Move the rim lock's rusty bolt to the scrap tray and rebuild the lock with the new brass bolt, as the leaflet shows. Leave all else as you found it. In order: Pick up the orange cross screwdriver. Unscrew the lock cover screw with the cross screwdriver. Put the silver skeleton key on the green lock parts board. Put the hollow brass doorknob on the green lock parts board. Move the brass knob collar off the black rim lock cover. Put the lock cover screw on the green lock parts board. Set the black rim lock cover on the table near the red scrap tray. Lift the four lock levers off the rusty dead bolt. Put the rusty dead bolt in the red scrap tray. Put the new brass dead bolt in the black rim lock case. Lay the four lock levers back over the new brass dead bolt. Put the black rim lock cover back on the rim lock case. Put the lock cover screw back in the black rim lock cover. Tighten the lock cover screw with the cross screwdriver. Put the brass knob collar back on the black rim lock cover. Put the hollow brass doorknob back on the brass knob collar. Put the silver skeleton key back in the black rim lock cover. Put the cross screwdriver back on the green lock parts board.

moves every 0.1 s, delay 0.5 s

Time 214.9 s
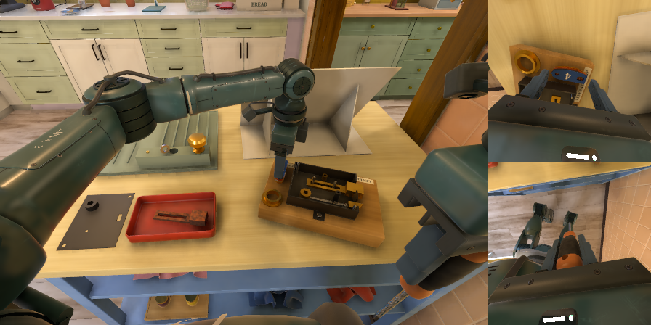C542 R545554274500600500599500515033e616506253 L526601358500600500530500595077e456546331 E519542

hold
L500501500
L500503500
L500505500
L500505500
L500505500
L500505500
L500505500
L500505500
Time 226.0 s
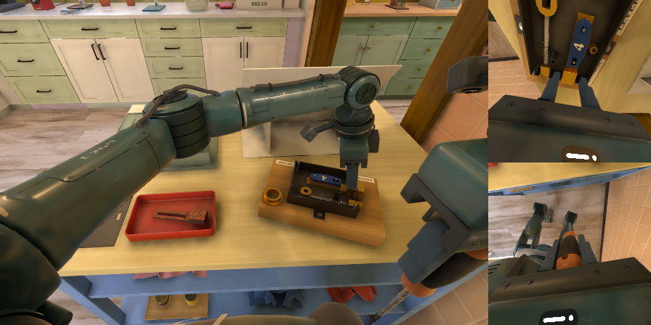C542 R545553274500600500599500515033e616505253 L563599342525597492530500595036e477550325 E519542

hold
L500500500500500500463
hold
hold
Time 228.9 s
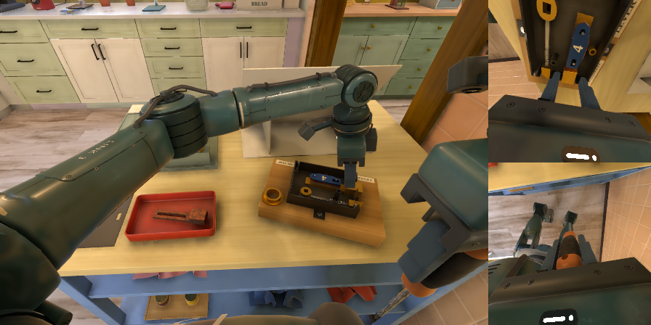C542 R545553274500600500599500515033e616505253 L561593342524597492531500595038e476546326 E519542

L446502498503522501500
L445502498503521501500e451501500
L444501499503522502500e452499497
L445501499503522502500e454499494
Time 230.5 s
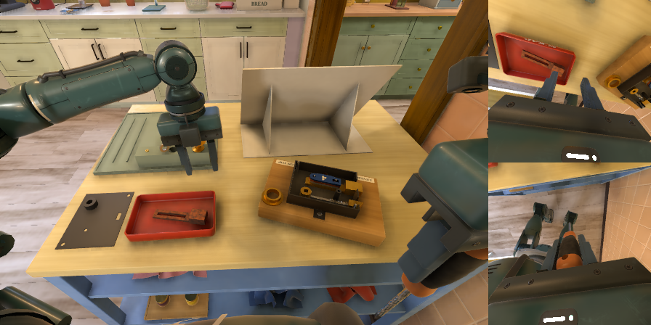C542 R545553274500600500599500515033e616505253 L474589340508599490600492505044e402545315 E519542

L446501500503522502500
L446501500503521501500
L447501499503522501500
L452502499503524502500
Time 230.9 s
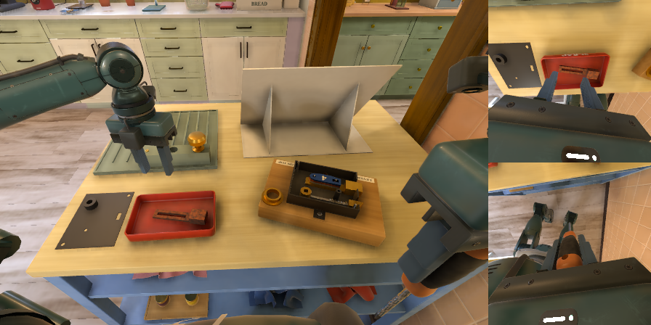C542 R545553274500600500599500515033e616505253 L450589340504600493596494473044e388543300 E519542

L458505500503524502500
L466516501502515501500
L473528500501506500500e495499487
L484534500
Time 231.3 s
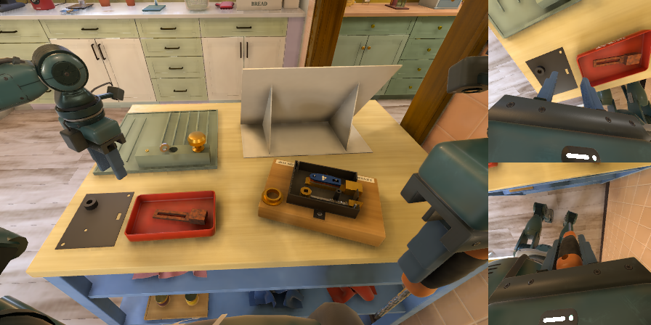C542 R545553274500600500599500515033e616505253 L426589340502600497582497443044e378539284 E519542

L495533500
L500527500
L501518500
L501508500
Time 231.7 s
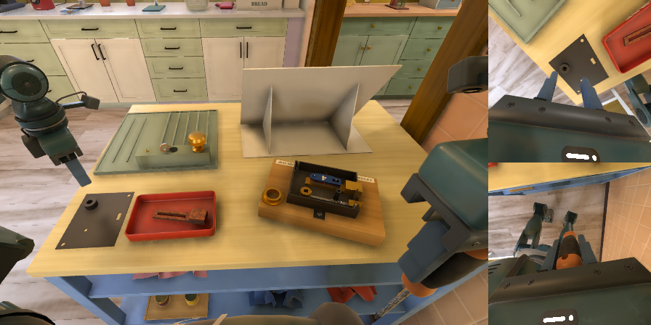C542 R545553274500600500599500515033e616505253 L411596340500600499567499426044e375537275 E519542

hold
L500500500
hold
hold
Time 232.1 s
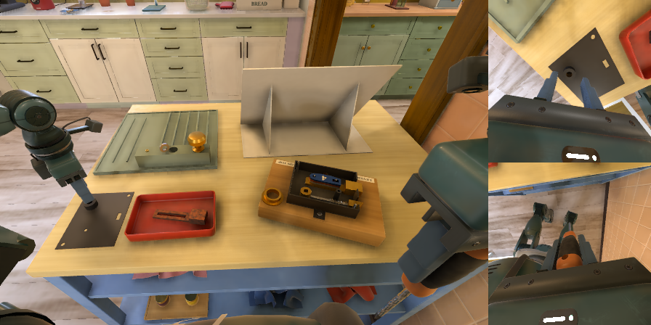C542 R545553274500600500599500515033e616505253 L409608340500600500567500426044e375537275 E519542

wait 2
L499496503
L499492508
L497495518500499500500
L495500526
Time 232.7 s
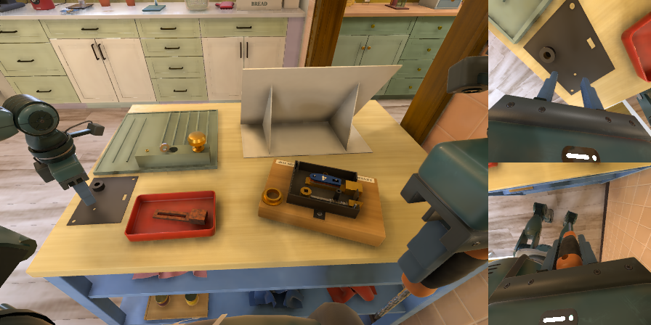C542 R545553274500600500599500515033e616505253 L409609340500600500567500426044e375537275 E519542

L495502526499499500500
L495503523
L497505515
L499507507
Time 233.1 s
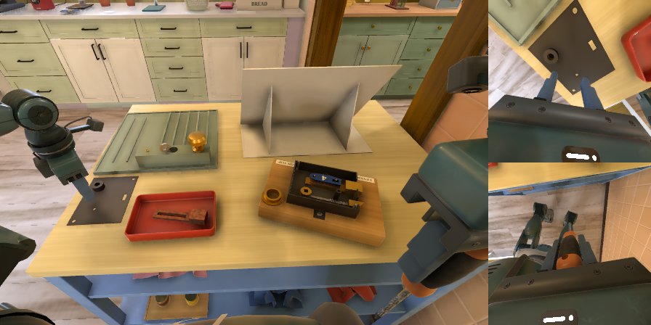C542 R545553274500600500599500515033e616505253 L409607344500600500568500426044e376538278 E519542

L499505502
hold
hold
hold
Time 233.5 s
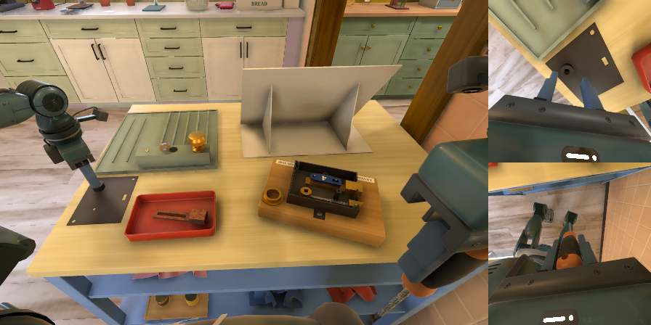C542 R545553274500600500599500515033e616505252 L407608353500600499568499427044e379541285 E519542

hold
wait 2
L500508500500499500500
L500515500
L501517500
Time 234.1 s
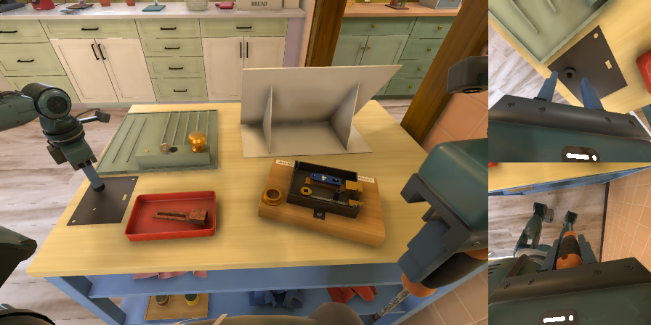C542 R545553274500600500599500515033e616505253 L406609354500600499568499427044e379541286 E519542

L500514500
L500509500
hold
L500500500
L500499500500500500460
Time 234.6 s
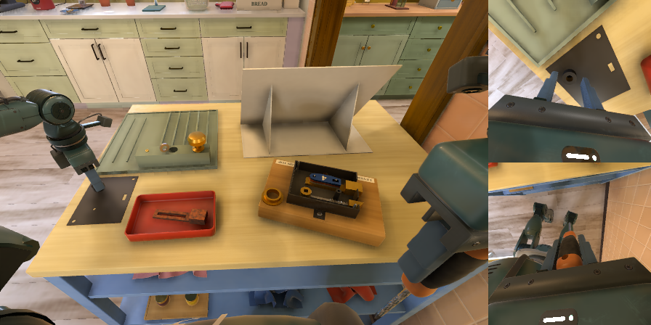C542 R545553274500600500599500515033e616505253 L407614354500600499569499427044e380542287 E519542

L500500500500500500460
L500500500500500500460
L500500500500500500467
hold
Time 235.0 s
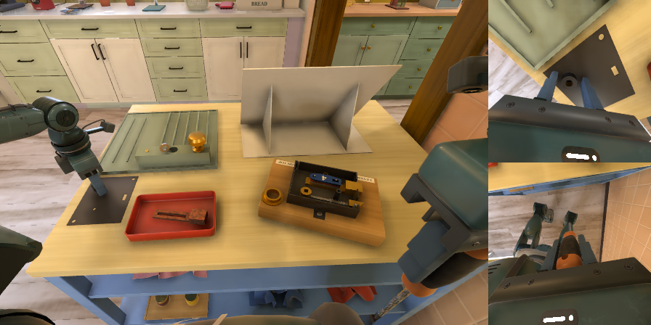C542 R545553274500600500599500515033e616505253 L407617354500600499569499427044e380542287 E519542

hold
hold
hold
L500491500
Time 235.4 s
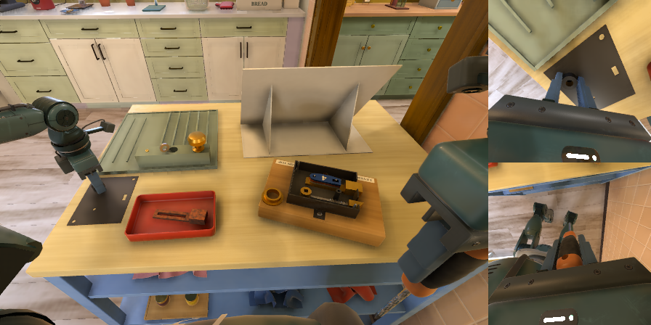C542 R545553274500600500599500515033e616505253 L407617354500600499569499427028e380542287 E519542

L500480500
L500465500
L501454499
L502448499
L506448498499499500500
L522459497500494500500
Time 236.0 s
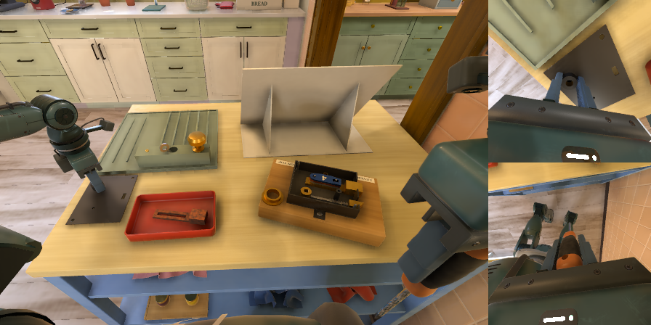C542 R545553274500600500599500515033e616505252 L407613354500600499569500427027e380542286 E519542

L538471496500489500500
L548485494500487500500
L552495494500486499500e510502521
L553499493500486499500e513501524
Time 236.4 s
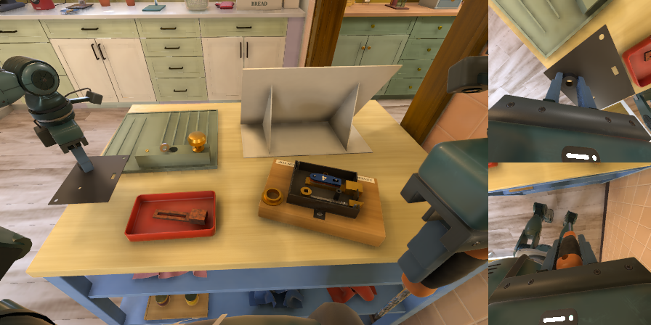C542 R545553274500600500599500515033e616505253 L408592354500600499569499428027e379540285 E519542

L554499493500486499500e517503526
L554500493500486499500e520504528
L554500493499486499500e522501529
L552499494499486499500e526503529
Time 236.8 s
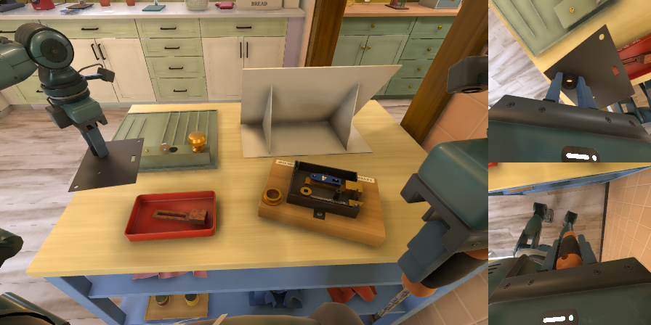C542 R545553274500600500599500515033e616505253 L427584351499600500581500442027e383541292 E519542

L552498494500486499500e529504529
L553499493500486499500e533501529
L554499493500486499500
L553499494500486499500
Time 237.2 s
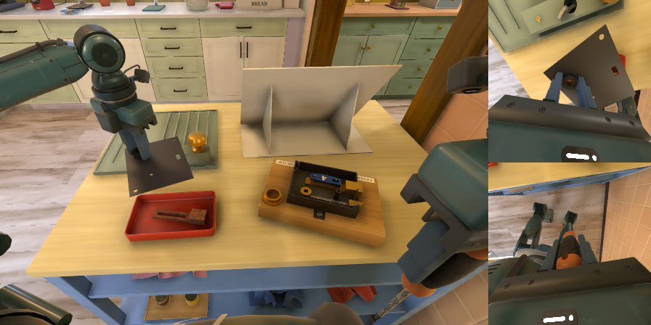C542 R545552274500600500599500514033e616505252 L451584348499600499592500460027e391541305 E519542

L554499493500485499500
L553499493500485499500
L552499494500486499500
L552499494500486499500
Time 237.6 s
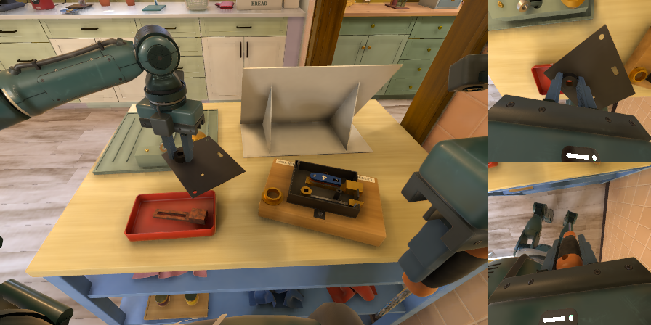C542 R545552274500600500599500515033e616505252 L474584345499600499598501481027e406542318 E519542

L554499493501486499500
L554499493501486499500
L553499493500486499500e550495505
Re500498500 L552501493500485499500
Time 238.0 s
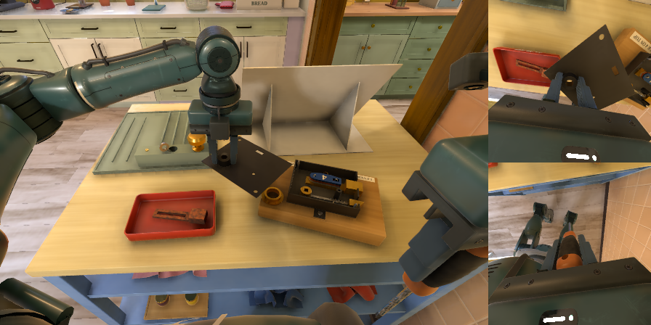C542 R545552274500600500599500515033e616505252 L497584343499600499600501503027e426543327 E519542

L548504494500485499500
L536513496500490498500
L521523498
L508522500
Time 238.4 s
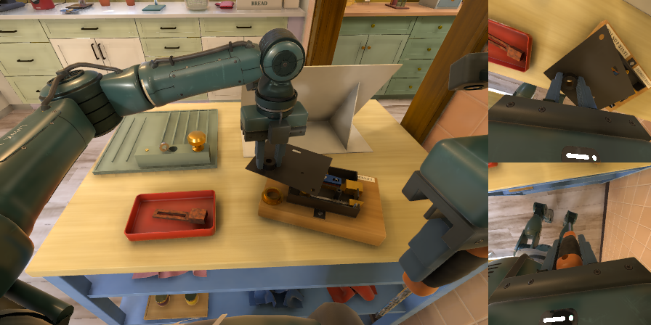C542 R545551274500600500599500515033e616505252 L521584340499600500597502525027e448541331 E519542

L501516500
L499508500501500500500
hold
L500498500500500499500
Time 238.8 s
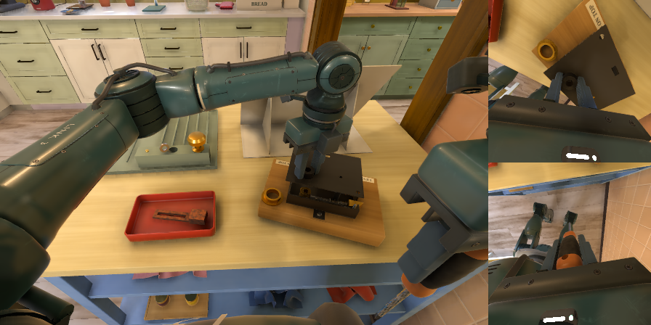C542 R544553274500600500599500515033e616505252 L536591338499600499592501539027e463544330 E519542

hold
hold
hold
hold
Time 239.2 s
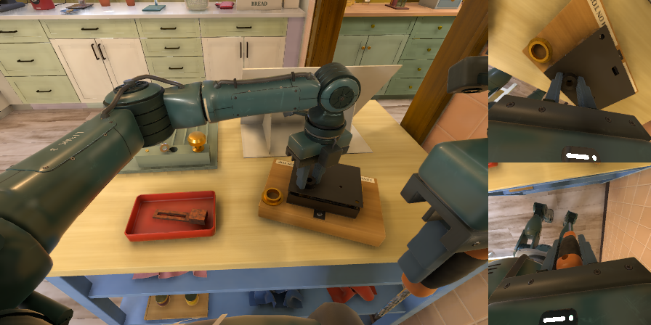C542 R545553274500600500599500515033e616505252 L537595338499600500592501539027e463546330 E519542

L500500500
L500503500
L499504500
L500504500
L500504500
L500505500
L500504500
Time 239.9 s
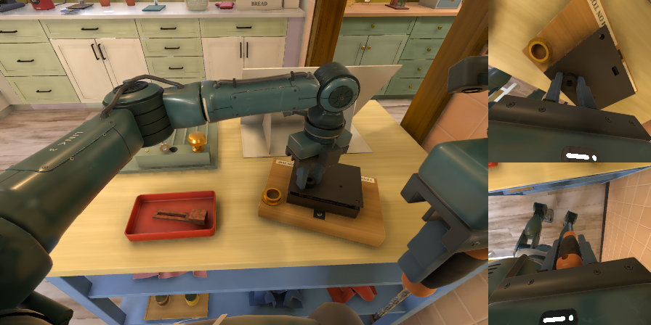C542 R545553274500600500599500515033e616505252 L537596338500600500592501539027e463547330 E519542

hold
L500499500
hold
hold
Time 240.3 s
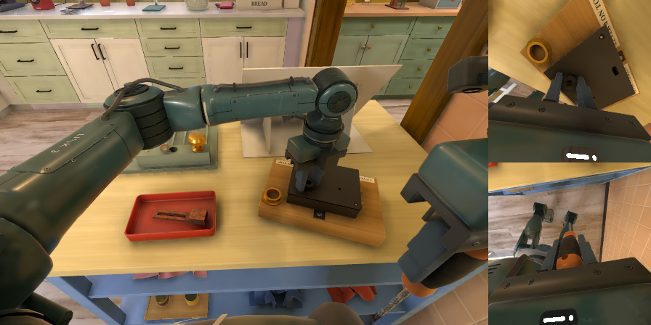C542 R545553274500600500599500515033e616505252 L537598338500600500592501539027e462548329 E519542

hold
hold
hold
L500500500500500500517
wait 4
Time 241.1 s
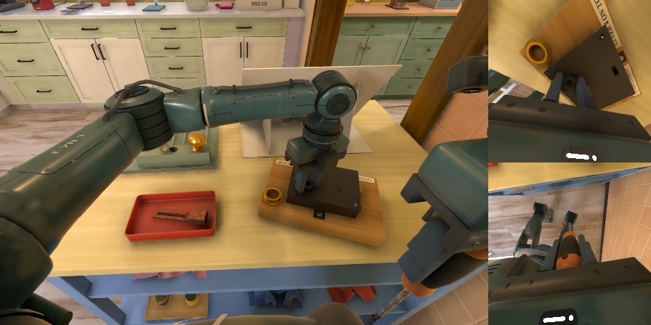C542 R545553274500600500599500515033e616505252 L537598338500600499592501539027e462548329 E519542

hold
L500491500
L500480500
L499470500
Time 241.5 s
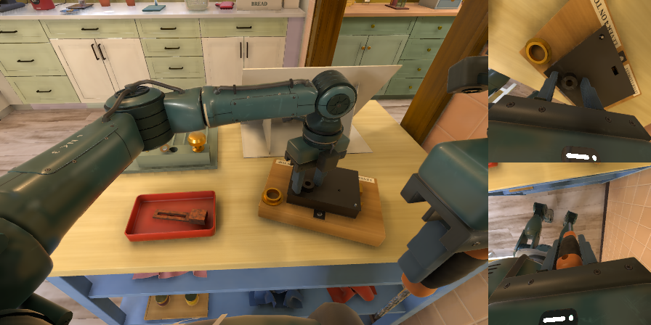C542 R545553274500600500599500515033e616505252 L537598338500600499592501539044e463548330 E519542

L494466502500500500480
L477473509
L459485516500501500500
L449495520e452497502
L448500520500501500500
